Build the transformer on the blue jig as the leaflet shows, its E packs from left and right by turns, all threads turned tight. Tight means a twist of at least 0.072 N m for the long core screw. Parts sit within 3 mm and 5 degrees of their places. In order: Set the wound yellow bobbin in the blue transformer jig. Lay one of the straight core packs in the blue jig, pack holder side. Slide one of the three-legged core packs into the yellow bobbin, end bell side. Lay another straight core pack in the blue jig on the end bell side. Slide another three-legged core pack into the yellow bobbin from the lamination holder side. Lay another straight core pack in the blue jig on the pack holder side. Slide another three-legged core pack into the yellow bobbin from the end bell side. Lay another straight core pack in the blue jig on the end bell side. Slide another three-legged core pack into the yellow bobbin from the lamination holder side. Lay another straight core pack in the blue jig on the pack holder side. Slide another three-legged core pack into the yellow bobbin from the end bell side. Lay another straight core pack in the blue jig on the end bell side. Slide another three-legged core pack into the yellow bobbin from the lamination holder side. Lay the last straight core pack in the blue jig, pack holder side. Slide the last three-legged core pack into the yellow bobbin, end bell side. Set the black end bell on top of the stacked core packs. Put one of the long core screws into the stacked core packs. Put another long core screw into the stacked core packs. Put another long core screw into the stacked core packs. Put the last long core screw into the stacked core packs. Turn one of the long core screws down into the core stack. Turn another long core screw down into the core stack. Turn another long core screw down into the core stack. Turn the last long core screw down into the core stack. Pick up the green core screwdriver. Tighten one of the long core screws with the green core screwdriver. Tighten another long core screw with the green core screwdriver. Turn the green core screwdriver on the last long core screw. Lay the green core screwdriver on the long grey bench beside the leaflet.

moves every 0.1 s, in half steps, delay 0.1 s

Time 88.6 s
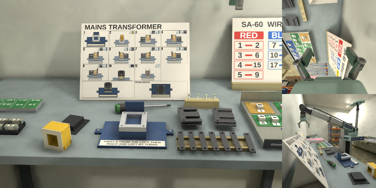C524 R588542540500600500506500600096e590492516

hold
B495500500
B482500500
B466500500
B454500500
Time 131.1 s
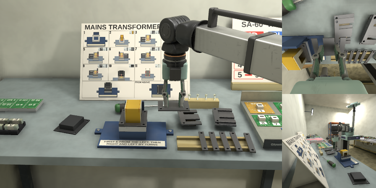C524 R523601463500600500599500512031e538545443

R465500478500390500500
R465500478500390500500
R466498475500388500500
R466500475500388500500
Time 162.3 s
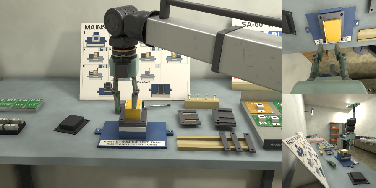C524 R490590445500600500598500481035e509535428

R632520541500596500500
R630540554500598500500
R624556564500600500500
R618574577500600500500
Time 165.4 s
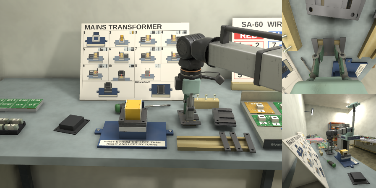C524 R538616473500600500505500400031e550558451

R488482482500448500500
R484476475500426500500
R479468470500410500500
R475464468500398500500
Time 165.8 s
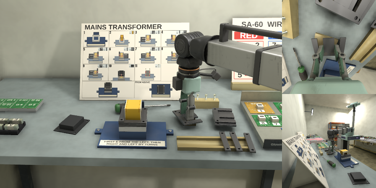C524 R536613470500600500534500406031e549556449

R473460467500392500500
R471458468500390500500
R470458471500388500500
R468460472500388500500
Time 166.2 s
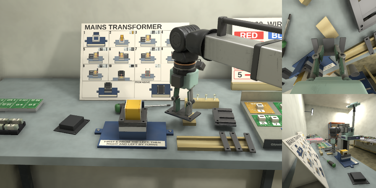C524 R531606464500600500586500450031e545549443

R467466473500388500500
R466472475500388500500
R465478478500388500500
R463484479500388500500
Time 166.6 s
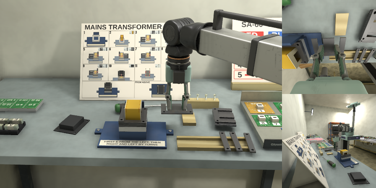C524 R526601460500600500600500503031e541545440

R464490481499388498500
R463494482499388498500
R461498483500388500500
R460500485500390500500
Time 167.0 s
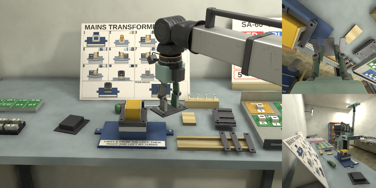C524 R519600457500600500573500569031e534544437

R460500490498394501500
R463504491500404500500
R468510492500418500500
R477512495500440500500
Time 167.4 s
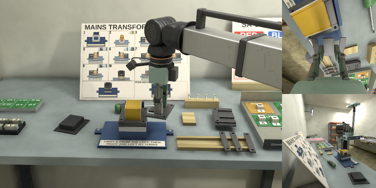C524 R513600455500600500530500595031e530544436

R485510497500458500500
R492506498
hold
hold
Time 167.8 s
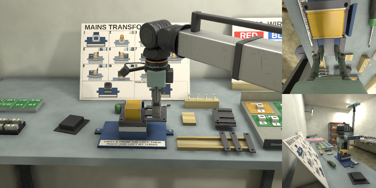C524 R511602454500600500507500600031e527546436

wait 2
R494500501500498500500
R488500502
R480500502
R478500501
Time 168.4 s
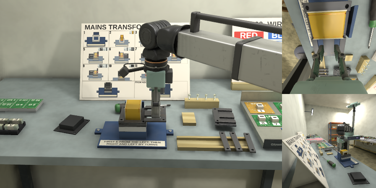C524 R510602455500600500506500600031e526546436

R476500502
R473500501
R474500503
R478500501
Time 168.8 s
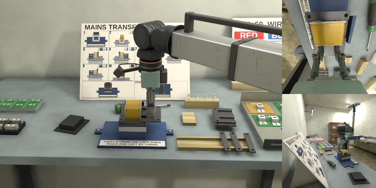C524 R506603455500600500506500600031e522546436

R485500501
R491500500
R496500500
hold
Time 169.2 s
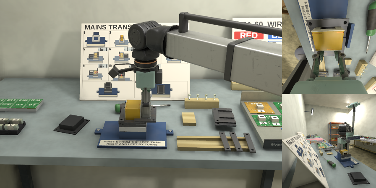C524 R503603455500600500506500600031e520546436

hold
R500500500500500500510
R500500500500500500503
hold
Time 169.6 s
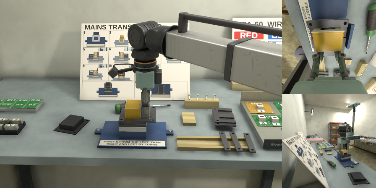C524 R503603455500600500506500600041e520546437

hold
hold
hold
hold
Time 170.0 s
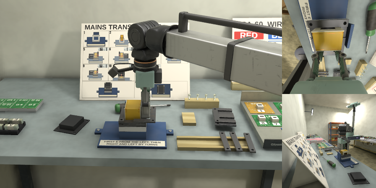C524 R503602455500600500506500600034e520546437

hold
R500490500
R502478499
R513470499
R529474498
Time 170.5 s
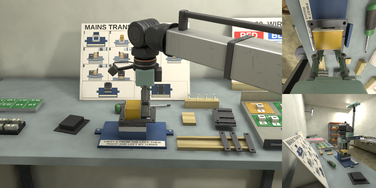C524 R503600455500600500506500600034e520544436

R553488496
R568502495
R560520497
R538532498
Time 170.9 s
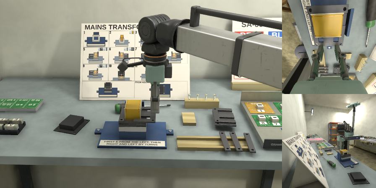C524 R512599454500600500506500600034e529543435

R509532500
R491524500
R476512502
R468506504
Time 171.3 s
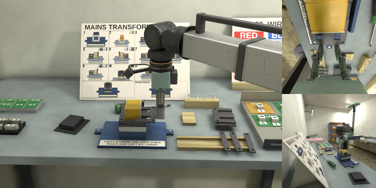C524 R513603454500600500506500600034e530546435

R465502503
R469502501
R475500500
R484500500
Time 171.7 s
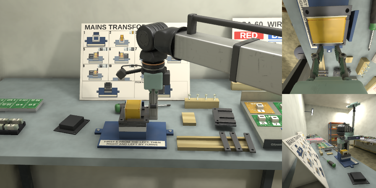C524 R508604455500600500506500600034e525547436

R491500500
hold
hold
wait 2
R516502491500512500500
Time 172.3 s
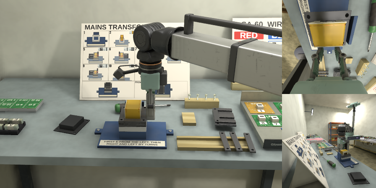C524 R506604455500600500506500600034e523547436

R535504481500528500490
R567508463500556500487
R591510450500578500500
R608516439500594500500
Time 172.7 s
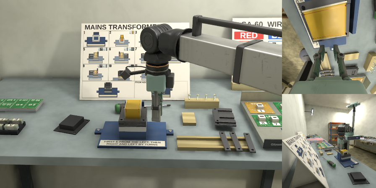C524 R515605450500600500531500595021e531548431

R616520432500602500500
R619524430500604500500
R619524430500606500500
R619524430500606500500
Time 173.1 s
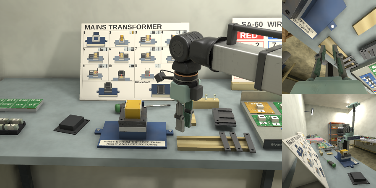C524 R532608440500600500574500568021e545550422

R616522432500604500500
R609520436500598500500
R594518444499586498500
R567512461499562498500
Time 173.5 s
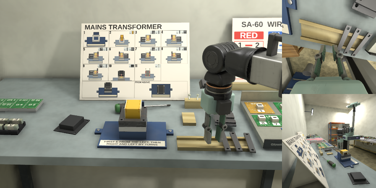C524 R551612429500600500599500516021e564553410

R539508476499536498500
R518504490500516500500
R507502496500506500500
hold
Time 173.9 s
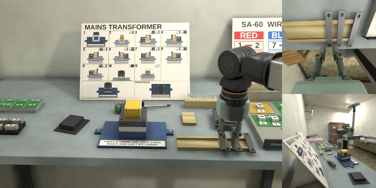C524 R558613425500600500600500494021e572555404

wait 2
R500506500
R500514500
R500518500
R500518500
